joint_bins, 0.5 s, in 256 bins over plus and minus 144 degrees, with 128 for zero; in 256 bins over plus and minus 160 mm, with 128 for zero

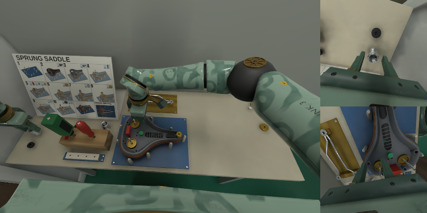R joints 82 -7 -104 74 -125 88 -30, 408 96 106, 0 0 -100, -100 4 0, 41. L joints 39 78 -66 72 108 -66 10, 349 604 38, 1 -1 -100, -1 100 -1, 50. Torso joints 380. Base. Camera 123 5 616, 56 3 -83, 6 -100 0

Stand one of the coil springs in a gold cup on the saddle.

130 144 127 137 129 125 123 94 128 127 128 127 128 129 127 115 128 128 128 128
